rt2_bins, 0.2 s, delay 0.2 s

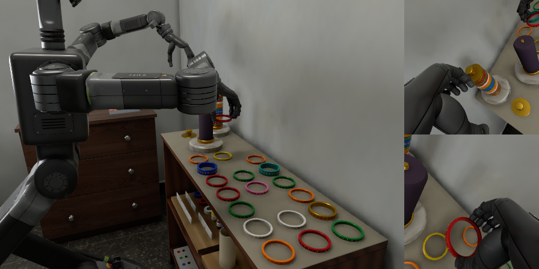R 545 -21 174, 0 0 -100, 97 25 0, 65, tips 15 8 124, 21 89 125, 4 87 126, -13 82 122, -28 84 109. L 485 332 332, 0 0 -100, -86 51 0, 67, tips 15 -6 124, 21 -88 125, 4 -88 125, -13 -88 121, -27 -90 108. Base. Camera 119 -982 475, 32 89 -34, 94 -34 -1

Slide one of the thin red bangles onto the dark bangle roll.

0 125 157 145 128 128 121 122 128 127 128 128 128 128 128 128 128 128 128 128 128 128 128 128 128 128 128 128 128 76 128 128 128 128 128 128 128 128 128 128 128 128 128 128 128 128 128 128
